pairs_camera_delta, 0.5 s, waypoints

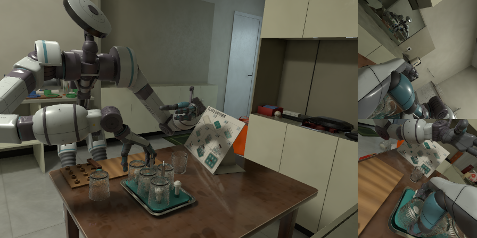R -178 198 1100, -4 97 24, 84 -10 53, 82, tips 21 6 153, 33 109 155, 9 109 155. L -35 -33 1097, -84 8 -54, -54 -25 80, 102, tips 21 3 153, 34 -119 155, 9 -119 155. Base. Camera 572, 7 -97 -24

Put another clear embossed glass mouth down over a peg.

R: position x=+0 y=-2 z=-1 grip=+1 thumb thumb_x=+0 thumb_y=+0 thumb_z=+0 index index_x=+0 index_y=+0 index_z=+0 middle middle_x=+0 middle_y=+0 middle_z=+0 | L: position x=+0 y=+0 z=+0 rotation rx=-0.1 ry=+0.1 rz=+0.0 thumb thumb_x=+0 thumb_y=-1 thumb_z=+0 index index_x=+0 index_y=+0 index_z=+0 middle middle_x=+0 middle_y=+0 middle_z=+0 | base forward=+0 left=+0 turn_left=+0.0
